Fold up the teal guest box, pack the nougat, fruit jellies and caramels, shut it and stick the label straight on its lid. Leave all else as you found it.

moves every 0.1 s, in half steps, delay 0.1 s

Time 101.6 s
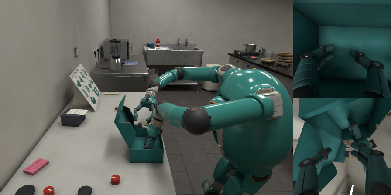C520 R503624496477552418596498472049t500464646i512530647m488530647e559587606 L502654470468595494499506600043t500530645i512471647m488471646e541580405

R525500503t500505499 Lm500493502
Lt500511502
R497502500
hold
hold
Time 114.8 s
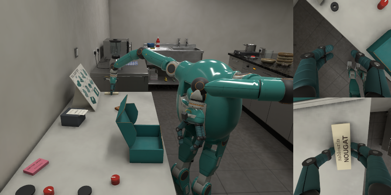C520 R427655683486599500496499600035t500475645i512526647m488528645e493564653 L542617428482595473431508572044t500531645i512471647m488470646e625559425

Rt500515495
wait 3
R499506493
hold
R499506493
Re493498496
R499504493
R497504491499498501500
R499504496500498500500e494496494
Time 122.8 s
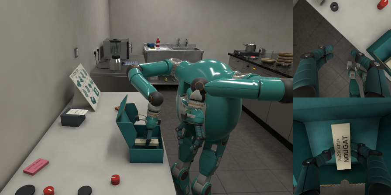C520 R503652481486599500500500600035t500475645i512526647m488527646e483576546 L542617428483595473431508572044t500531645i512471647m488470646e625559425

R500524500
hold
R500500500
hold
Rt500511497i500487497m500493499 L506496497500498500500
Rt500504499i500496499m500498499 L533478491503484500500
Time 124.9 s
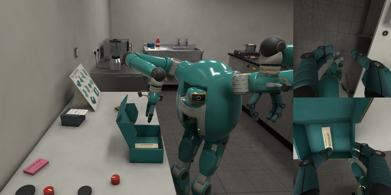C520 R505621505485599499500501600049t500466645i512533647m488533647e474557567 L603577412502599487402499481044t500531645i512471647m488470646e667550441

R483454592e483468592
R482454593e489466597 L497500500
R479456593e494472603
R473466590
R451496570
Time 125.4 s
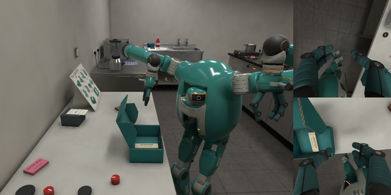C520 R500609530486599499500501600050t500466645i512533647m488533647e472549594 L603577412502599487402499481044t500531645i512471647m488470646e667549441

R430534546
R422558520
R422568503
R422572498
R428566498
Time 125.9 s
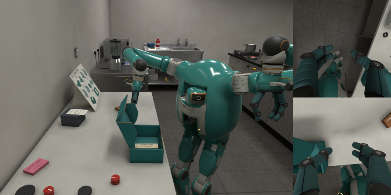C520 R480624536486599500500500600050t500466645i512533647m488533647e470559607 L602577412502599487402500481044t500531645i512471647m488470646e667549441

R455542499
hold
hold
hold
R500500500
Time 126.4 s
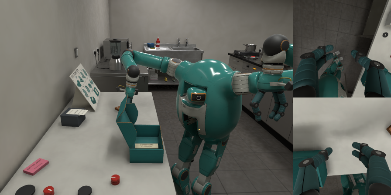C520 R474629536486599500500500600050t500466645i512533647m488533647e470561608 L603577412502599487402499481044t500531645i512471647m488470646e667549441

hold
B500500499
B500501495
B499503490
B499506484
B499508478
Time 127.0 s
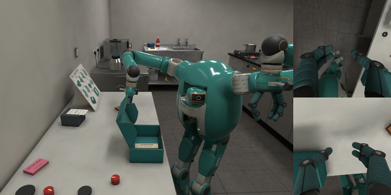C520 R475630538486599500502500600050t500466645i512533647m488533647e472561610 L600577411502599486401500483044t500531645i512471647m488470646e664549438

B499509472
B498511467
B498512462
B498514457
B497516452
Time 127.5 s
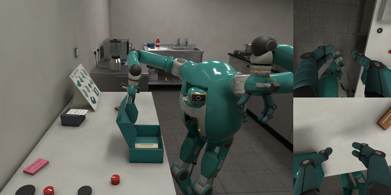C520 R478629549486599502514500599050t500466645i512533647m488533647e486561622 L587577407500599486400500495044t500531645i512471647m488470646e653549425

B497518447
B497519443
B497520439
B497521435
B497522432
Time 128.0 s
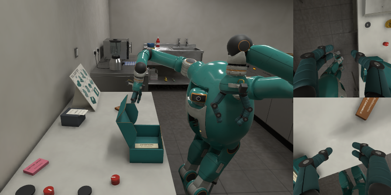C520 R487629566487599504535501594050t500466645i512533647m488533647e511561637 L562577405497599487401500517044t500531645i512471647m488470646e630549407

B497524429
B497525426
B497525423
B497526420
B497527419
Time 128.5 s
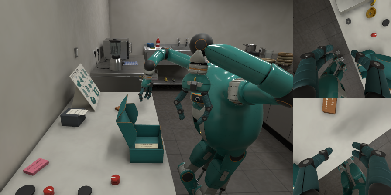C520 R504629586488599508560501580050t500466645i512533647m488533647e548561646 L531577409494599488410500544044t500531645i512471647m488470646e595549393

B497527418
B497527417
B496528416
B496528416
B497528415
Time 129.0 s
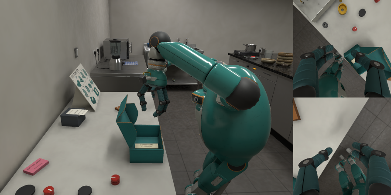C520 R528629601492599511582501557050t500466645i512533647m488533647e590561645 L499577425490599491429500570044t500531645i512471647m488470646e554549389

B497527417
B497527418
B497527419
B497526420
B496526422
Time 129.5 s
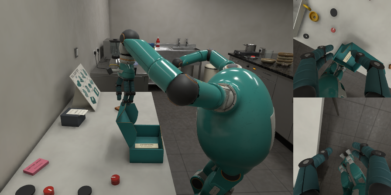C520 R556629608495599513596501528050t500466645i512533647m488533647e628561630 L473577450488599494455500589044t500531645i512471647m488470646e514549398

B496525424
B497524427
B497523431
B497522434
B497520438
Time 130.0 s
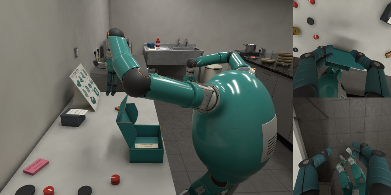C520 R582629606499599514600501500050t500466645i512533647m488533647e657561608 L458577478487599498481500598044t500531645i512471647m488470646e484549416

B498519441
B498518445
B497517450
B497515455
B498513460
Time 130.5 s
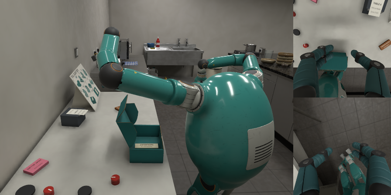C520 R600629600503599514598500479050t500466645i512533647m488533647e673561587 L452578502487599501503500600044t500531645i512471647m488470646e465549434

B498511465
B498510470
B499509475
B499506480
B499504486
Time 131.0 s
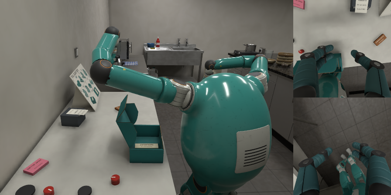C520 R610629595504599514595500467050t500466645i512533647m488533647e680561575 L451577515487599502514500599044t500531645i512471647m488470646e456549446

B499503492
hold
hold
hold
hold
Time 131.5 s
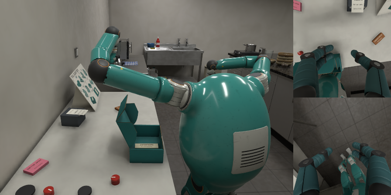C520 R612629594505599513594500465050t500466645i512533647m488533647e681561573 L451577517487599503517500599044t500531645i512471647m488470646e455549447

L476524473500486500500t500506500i500494500m500494500
L451548444500472500500t500513500i500486500m500487500
L441554434500468500500i500487500
L441554434500468500500
L444554437500468500500
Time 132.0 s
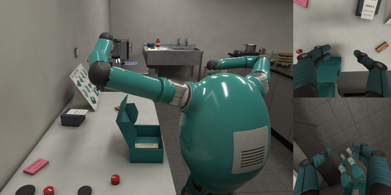C520 R611629594504599513594500465050t500466645i512533647m488533647e681561573 L441587506487599500497500600066t500542645i512459647m488459647e459551433

L444554437500468500500
L443554436499468501500
L443554436499466501500e517504466
L444554437501466501500e515506472
L443554438501468501500
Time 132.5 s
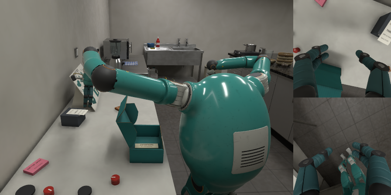C520 R612629594504599513594500465050t500466645i512533647m488533647e681561573 L425602489488599495466500594070t500544645i512457647m488457646e465551423

L443554436499468501500
L444554437499468501500
L444554437500468500500
L443554436500468500500
L444554437500468503500
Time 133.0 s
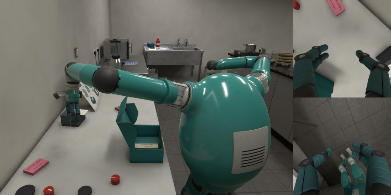C520 R612629594504599513594500465050t500466645i512533647m488533647e681561573 L409618471490599492438500579070t500544645i512457647m488457646e466551422

L444554437500468503500
L444554437500468500500e484514518
L444554437500468500500
L444554440499468501500
L444554437499468501500
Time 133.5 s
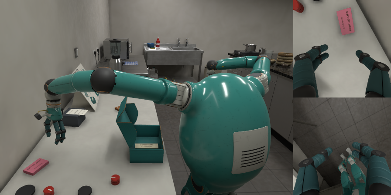C520 R612629594505599513594500465050t500466645i512533647m488533647e681561573 L393633454493599489417500556070t500544645i512457647m488457646e460554429

L446554436500468500500
L448548441499470501500
L465528464500482503500
hold
hold
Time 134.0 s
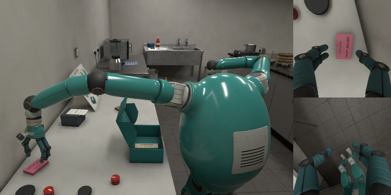C520 R611629594505599513594500465050t500466645i512533647m488533647e681561573 L381645441496599487406500534070t500544645i512457647m488457646e454560441

hold
L494526506
L489550508
L491554506
L496544501499500501500e493526513
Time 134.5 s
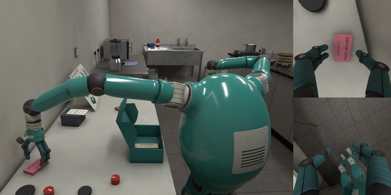C520 R612630594505599513594500465050t500466645i512533647m488533647e681562573 L380651442496599487406500534070t500544645i512457647m488457646e451564447

L500526500
hold
hold
hold
Lt500496500i500504500m500504501
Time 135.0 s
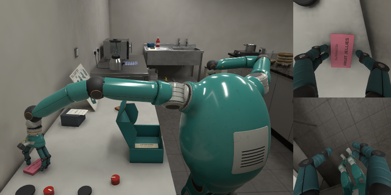C520 R612630594505599513594500465050t500466645i512533647m488533647e681561573 L380656441495599487406500534069t500544645i512457647m488458646e451566447

Lt500495500i500505500m500505501
Lt500495500
Lt500495500i500505500m500505500
Lt500495500i500505500m500505500
Lt500495500i500505500
Lt500495500i500505500m500505500
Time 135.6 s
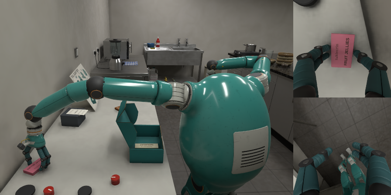C520 R612629594504599513594500465050t500466645i512533647m488533647e681561573 L380656441496599487406500534057t500537645i512464647m488460646e451566447

Lt500495500i500505500
Lt500501500i500500499m500505500
Lt500501500m500505500
Lm500505500
hold
Lm500505500
Lm500505500
hold
Lm500505500
Lt500496499i500502500m500503500
Lt500489498i500507499m500507499
